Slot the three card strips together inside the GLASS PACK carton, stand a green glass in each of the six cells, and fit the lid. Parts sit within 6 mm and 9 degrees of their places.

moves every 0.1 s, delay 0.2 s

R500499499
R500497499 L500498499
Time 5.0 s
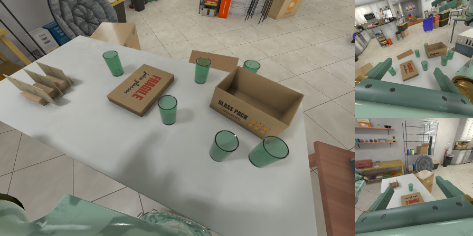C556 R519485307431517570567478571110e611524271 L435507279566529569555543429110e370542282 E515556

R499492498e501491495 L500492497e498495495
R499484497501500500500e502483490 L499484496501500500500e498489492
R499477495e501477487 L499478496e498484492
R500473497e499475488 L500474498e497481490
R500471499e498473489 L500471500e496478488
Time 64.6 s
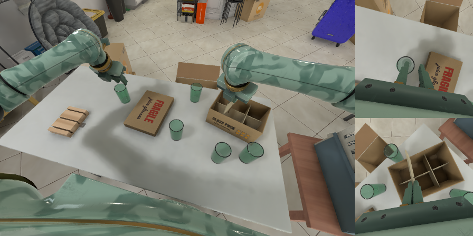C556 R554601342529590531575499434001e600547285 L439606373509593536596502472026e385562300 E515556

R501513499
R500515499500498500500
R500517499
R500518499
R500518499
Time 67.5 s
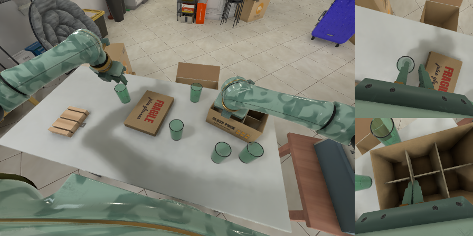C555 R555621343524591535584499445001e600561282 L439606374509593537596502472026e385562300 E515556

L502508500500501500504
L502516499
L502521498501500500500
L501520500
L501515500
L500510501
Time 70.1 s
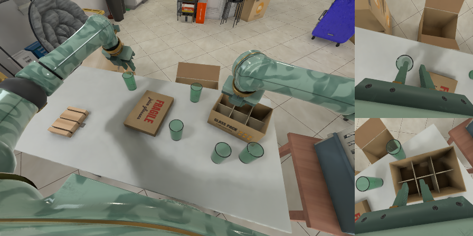C556 R562598340524591534582500442030e607547280 L445606396509593536596502472030e404565314 E515556

R528495489500504500500 L500501499
R524498490500503500500
R527498488499504500500
R539497484499505500500
R551496480500507500500
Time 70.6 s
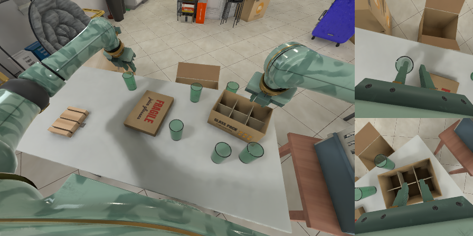C556 R577595333526591532577500436030e617544270 L445607396508593536596502472030e404565314 E515556

R557496476500507500500
R559496474499508500500
R557496475499508500500
R552496478499507500500
R541497482500505500500
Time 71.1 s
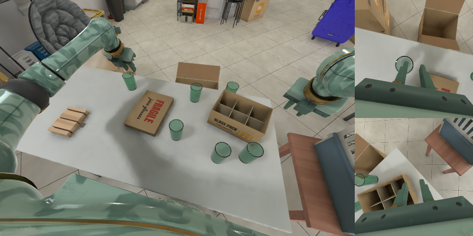C556 R603593323529592528569500428030e631543249 L445607396508593536596502472030e403565314 E515556

R529498487500504500500
R517499492
R509499496
R504499498500501500500
hold
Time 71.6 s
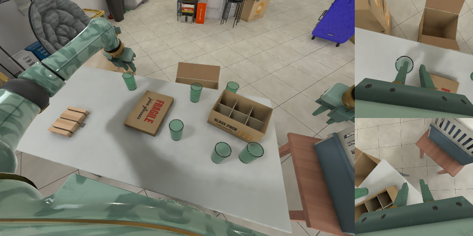C556 R618592317530592526565500424030e634542238 L445607396508593536596502472030e403565314 E515556

hold
hold
L500507499
L500515499501501500500
L499520499
L499520499
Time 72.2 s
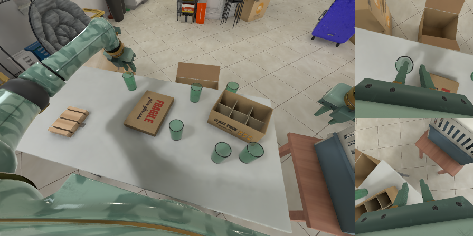C556 R618592317530592526564500423030e634542238 L445610396509593537596502472030e403567313 E515556

L500515499
L500509499
L500504499
hold
hold
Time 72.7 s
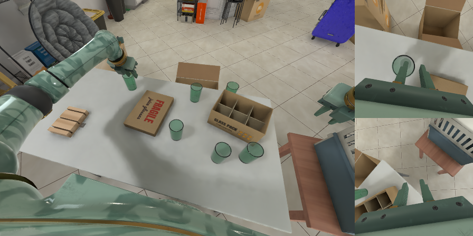C556 R618592317530592526564500423030e634542238 L444617396509593537596502472030e404569312 E515556

hold
L500498500500500500470
hold
hold
hold
hold
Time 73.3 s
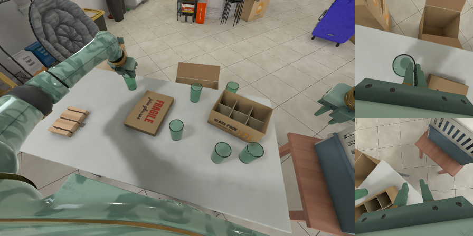C556 R618592317530592526564500423030e634542238 L444616396509593537596502472005e404569312 E515556

L500498499
L500491499
L500480500
L500463500
L501450499
L510446494
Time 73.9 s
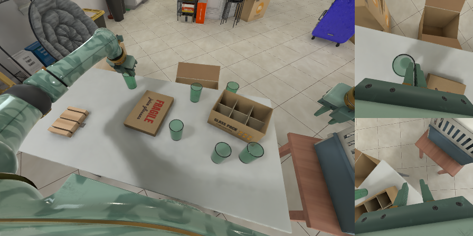C556 R618592317531592526564500423030e634542238 L445611396509593537596502472005e403566313 E515556

L522452488500502500500
L538464481500503500500
L551477474500504500500
L559489470500505501500
L560495468500506501500
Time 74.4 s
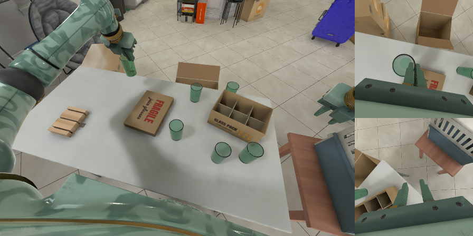C556 R618592317531592526564500423030e634542238 L459588389510592537595502469005e406559318 E515556

L560498468499505500500
L560499468499505500500
L560499469500505500500
L560499469500505500500
L559498469500505500500
